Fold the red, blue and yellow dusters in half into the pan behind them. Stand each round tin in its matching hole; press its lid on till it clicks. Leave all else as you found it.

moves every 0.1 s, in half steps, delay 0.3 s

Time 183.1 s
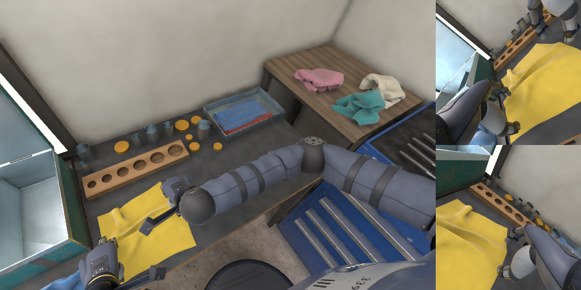C553 R480652306496600499448499586051t515514625i524580626m507581625r490541566l479539559e569606320 L447656268489599503550508414056t515488624i523417626m506415625r490460565l478461559e433562188

R499528497e504528484 L496486507499500497500t500504500r500500501
R500526500 L498486508
R500522500 L498488508
R500516500 L498492508
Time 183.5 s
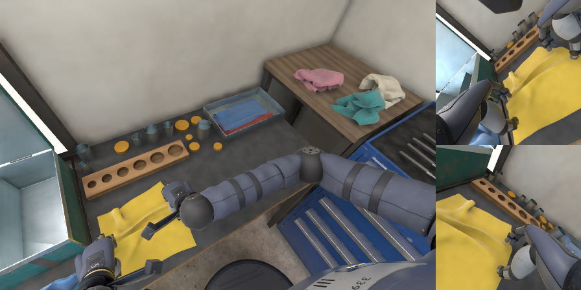C553 R480659305496600499448499586053t515513625i524581626m507581625r490540566l479539560e570612317 L447652270492600502551506414048t515483624i523420625m506420625r490460566l479461559e433561186

R500510500 L500496504
hold
hold
R502508501501500498500
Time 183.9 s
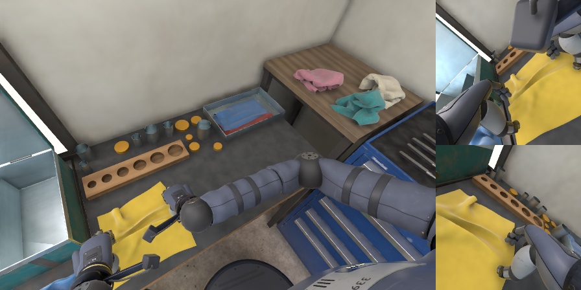C553 R480662305496600499448499585053t515513625i524581626m506581625r490540566l479539560e570613316 L447650271492600502551506414055t515488624i523418626m506418625r490460566l478460560e433561186

hold
Rt500504500i500496500m500496500
R499508502t500512500i500488500m500488500
R498508504i500488500
R499510506t501500500i500494500m500492500
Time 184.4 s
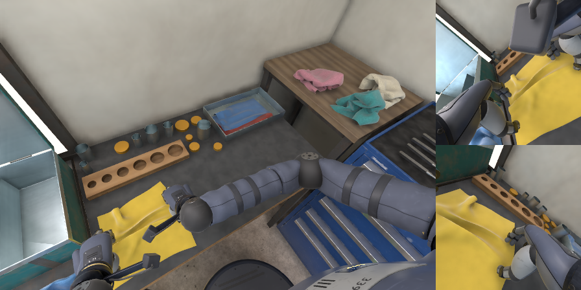C553 R480662305496600499448499585053t515513624i524580626m507581625r490540566l479539560e570613316 L447650271492600502551506414055t515488624i523418626m506418625r490460566l478460560e433561186

R498510508t501507499i499497499m500497499
R498510508t502518497i499493498m499494498r500500497l500501498
R498508508t503529494i499488497m499491497l500500497
R497508510t503532493i499489497m499490497r500500497
